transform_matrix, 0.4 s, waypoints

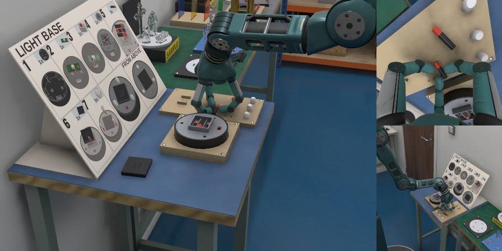R 411 -241 832, 0 0 -100, -21 98 0, 23, tips 0 -19 136, 17 10 136, -17 10 136. Base. Camera 485 824 1424, -1 -86 -51, -100 1 0
matrix: -0.978 -0.209 -0.002 0.411 -0.209 0.978 0.000 -0.241 0.001 0.001 -1.000 0.832; gripper: 0.023; thumb: 0.000 -0.019 0.136; index: 0.017 0.010 0.136; middle: -0.017 0.010 0.136
base: 0.000 0.000 0.000

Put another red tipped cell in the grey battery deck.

matrix: -0.978 -0.209 -0.002 0.410 -0.209 0.978 0.001 -0.241 0.002 0.002 -1.000 0.831; gripper: 0.010; thumb: 0.000 -0.012 0.136; index: 0.011 0.007 0.136; middle: -0.011 0.006 0.136
